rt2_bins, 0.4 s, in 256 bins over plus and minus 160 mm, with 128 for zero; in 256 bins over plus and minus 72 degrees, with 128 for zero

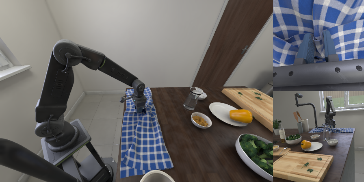R 397 -162 36, 1 0 -100, 45 89 0, 22. Camera 83 -440 492, 59 55 -59, 69 -73 0

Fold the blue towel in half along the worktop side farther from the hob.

0 116 108 155 128 128 104 88
